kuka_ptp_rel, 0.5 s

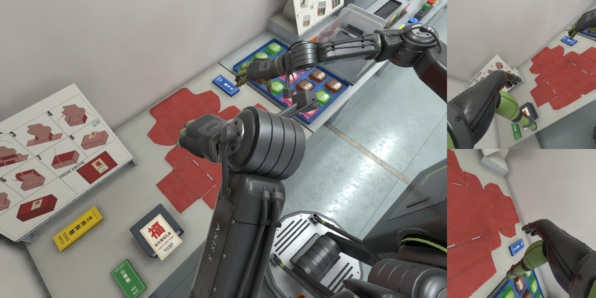R joints 89 24 -93 82 56 -53 27, 633 -45 985, 25 -17 -95, 77 63 9, 96, tips 15 -12 123, 21 106 124, 4 106 125, -13 107 122, -28 104 102. L joints 106 69 -65 118 86 -98 47, 417 299 1199, 0 0 -100, -100 0 0, 96, tips 15 12 123, 21 -106 124, 4 -106 125, -13 -107 122, -28 -104 102. Torso joints 435. Base. Camera 249 422 1597, 37 -31 -87, -64 -77 0

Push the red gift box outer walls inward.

R: PTP_REL {A1 1.50, A2 -0.98, A3 -3.45, A4 -4.45, A5 12.93, A6 -9.25, A7 16.70}
L: PTP_REL {A1 -0.40, A2 0.73, A3 -0.74, A4 0.90, A5 -0.35, A6 1.06, A7 0.26}
SET_torso({t1 6.7})
